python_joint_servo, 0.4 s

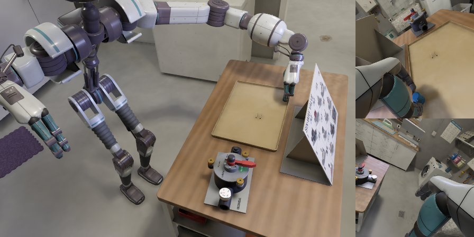R joints 104 94 -43 126 -88 88 -146, 496 -455 1293, 0 0 -100, 100 0 0, 119, tips 21 -14 152, 30 130 154, 6 130 155. L joints 87 61 -70 60 117 -68 -78, 764 548 848, 0 0 -100, -42 91 0, 22, tips 22 -28 153, 22 -87 155, 9 -55 93. Torso joints 464. Base. Camera 1124 -569 1795, -52 49 -69, 76 64 -12
right.servo_j([1.810, 1.643, -0.745, 2.206, -1.535, 1.529, -2.555])
right.gripper.move(0.119)
right.move_thumb(0.021, -0.014, 0.152)
right.move_index(0.030, 0.130, 0.154)
right.move_middle(0.006, 0.130, 0.155)
left.servo_j([1.514, 1.058, -1.214, 1.052, 2.046, -1.192, -1.359])
left.gripper.move(0.022)
left.move_thumb(0.022, -0.028, 0.153)
left.move_index(0.022, -0.087, 0.155)
left.move_middle(0.009, -0.055, 0.093)
torso.move(0.464)
base.move(0.000, 0.000, 0.000)

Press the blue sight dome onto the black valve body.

left.servo_j([1.499, 1.050, -1.209, 1.040, 2.047, -1.183, -1.373])
left.gripper.move(0.021)
left.move_thumb(0.021, -0.029, 0.153)
left.move_index(0.022, -0.087, 0.154)
left.move_middle(0.009, -0.054, 0.093)
